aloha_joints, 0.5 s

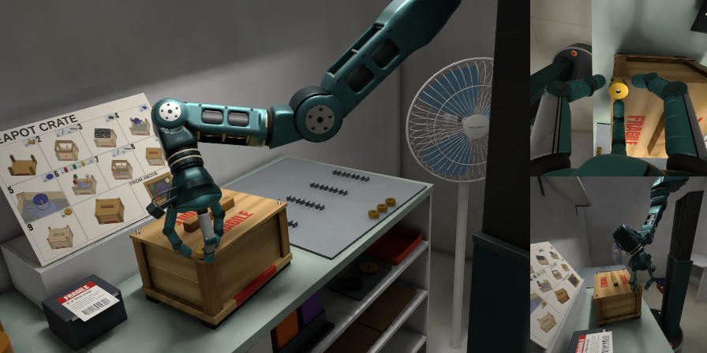R joints -64 43 60 41 -112 83, 236 479 179, 0 1 -100, 99 -10 0, 43, tips 0 -30 152, 26 15 153, -26 15 153. Torso joints 837. Base. Camera -505 752 619, 81 -46 -37, -53 -84 -11
[-1.122, 0.753, 1.039, 0.715, -1.957, 1.447, 0.29, 0.000, -0.030, 0.152, 0.026, 0.015, 0.153, -0.026, 0.015, 0.153, 0.837, 0.000, 0.000, 0.000]

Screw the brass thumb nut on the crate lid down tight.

[-1.123, 0.754, 1.032, 0.713, -1.950, 1.448, 0.13, 0.000, -0.019, 0.153, 0.017, 0.010, 0.152, -0.017, 0.010, 0.152, 0.837, 0.000, 0.000, 0.000]
